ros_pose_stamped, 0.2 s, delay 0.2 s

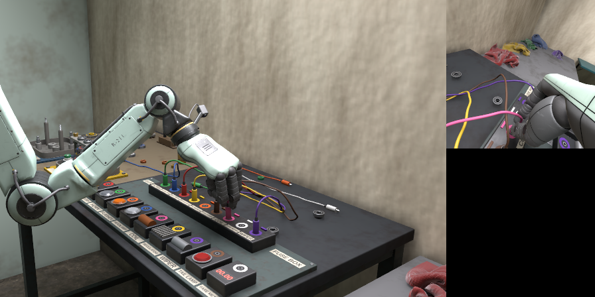R 348 -479 81, 22 -13 -97, -37 -93 4, 0, tips 20 45 149, 22 64 150, 8 52 88, -13 48 78. Base. Camera -566 -829 476, 89 36 -27, 38 -93 2
pose: {position: {x: 0.3483, y: -0.4791, z: 0.0809}, orientation: {x: 0.974, y: -0.185, z: 0.121, w: 0.041}}
gripper: {position: 0.0000}
thumb: {thumb_x: 0.0197, thumb_y: 0.0445, thumb_z: 0.1487}
index: {index_x: 0.0223, index_y: 0.0643, index_z: 0.1503}
middle: {middle_x: 0.0080, middle_y: 0.0522, middle_z: 0.0884}
ring: {ring_x: -0.0134, ring_y: 0.0482, ring_z: 0.0785}
base: {forward: 0.0000, left: 0.0000, turn_left: 0.000}

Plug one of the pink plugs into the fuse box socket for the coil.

pose: {position: {x: 0.3479, y: -0.4788, z: 0.0632}, orientation: {x: 0.975, y: -0.185, z: 0.118, w: 0.038}}
thumb: {thumb_x: 0.0197, thumb_y: 0.0525, thumb_z: 0.1467}
index: {index_x: 0.0241, index_y: 0.0556, index_z: 0.1477}
middle: {middle_x: 0.0080, middle_y: 0.0527, middle_z: 0.0827}
ring: {ring_x: -0.0134, ring_y: 0.0492, ring_z: 0.0739}
